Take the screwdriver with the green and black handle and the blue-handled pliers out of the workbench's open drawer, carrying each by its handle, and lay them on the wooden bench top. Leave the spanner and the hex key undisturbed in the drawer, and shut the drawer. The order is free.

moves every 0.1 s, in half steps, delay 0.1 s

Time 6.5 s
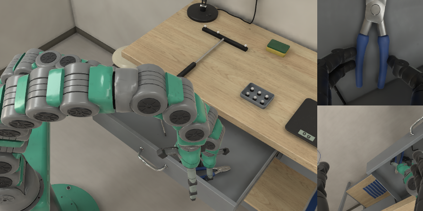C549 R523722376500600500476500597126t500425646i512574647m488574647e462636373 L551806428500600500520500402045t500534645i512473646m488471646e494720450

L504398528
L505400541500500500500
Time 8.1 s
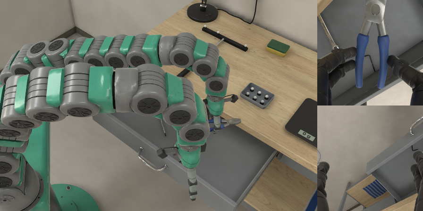C549 R523722376500600500476500597126t500425646i512574647m488574647e462636373 L555758451506600499514498401045t500534645i512473646m488471646e490686467

L502488603502536501500
L503496605503536502500
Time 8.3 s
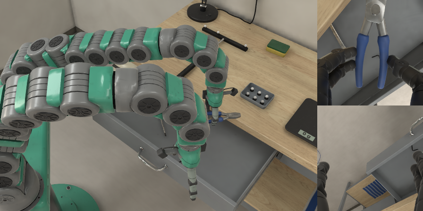C549 R523722376500600500476500597126t500425646i512574647m488574647e462636373 L555756461506600499503499400045t500534645i512473646m488471646e489684474

L503500608503536502500
L501500607502536501500
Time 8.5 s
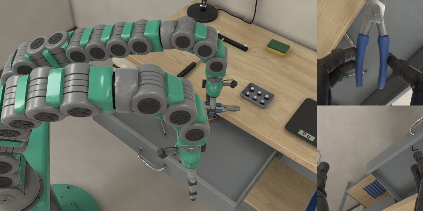C549 R523722376500600500476500597126t500425646i512574647m488574647e462636373 L556755472505600499489500401045t500534645i512473646m488471646e490683481

L501500607502538501500
L503500605503538499500
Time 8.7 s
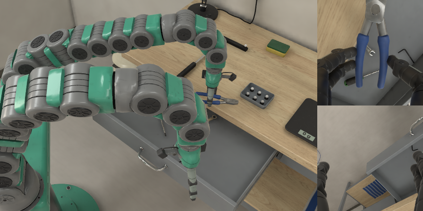C549 R523722376500600500476500597126t500425646i512574647m488574647e462636373 L556755484505600499476500403045t500534645i512473646m488471646e490682489

L501500607504536498500
L501502604504536498500
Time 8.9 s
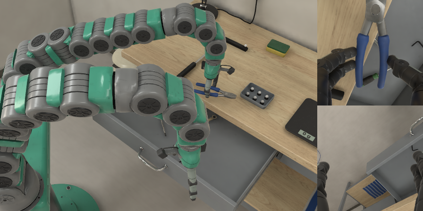C549 R523722376500600500476500597126t500425646i512574647m488574647e462636373 L556756495505600499462501408045t500534645i512473646m488471646e490683496

L501524593504538500500
L503550578502536504500
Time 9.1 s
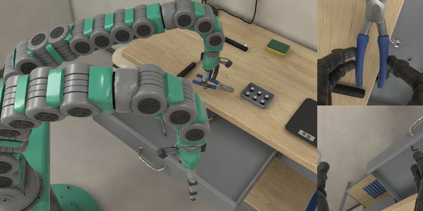C549 R523722376500600500476500597126t500425646i512574647m488574647e462636373 L556756506505600500450503414045t500534645i512473646m488471646e490683504

L502560546501522506500
L501558517500510504500
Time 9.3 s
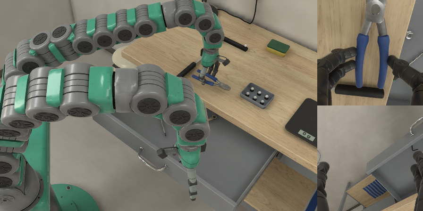C549 R523722376500600500476500597126t500425646i512574647m488574647e462636373 L557761515504600500438503421045t500534645i512473646m488471646e491688510

L499546502500504504500
L500528500t500477494i500518495m500519495
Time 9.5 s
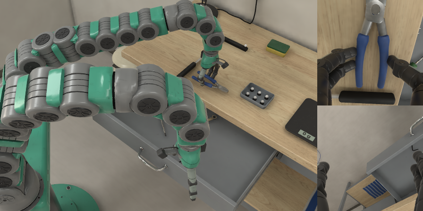C549 R523722376500600500476500597126t500425646i512574647m488574647e462636373 L557767517502600500435501424045t500534645i512473646m488471646e493693511

Lt500492499i500506499m500507499
L498502499t500501500i500499500m500499500
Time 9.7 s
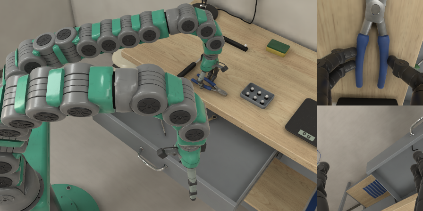C549 R523722376500600500476500597126t500425646i512574647m488574647e462636373 L557771517501600500435501424046t500534645i512473646m488471646e494696512

Lt500501500i500499500m500499500
Lt500501500i500498500m500498500
